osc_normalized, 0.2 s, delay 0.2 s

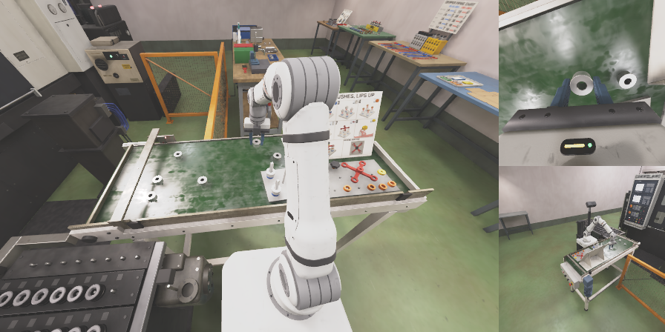R 618 46 76, 0 -1 -100, -17 -99 1, 40. Base. Head -6 48. Camera 2 142 597, 66 -7 -74, -10 -100 0

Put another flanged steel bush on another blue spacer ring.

[-0.133, -0.105, 0.070, 0.000, 0.000, 0.000, 0.45, 0.000, 0.000, 0.000, 0.000, 0.000]
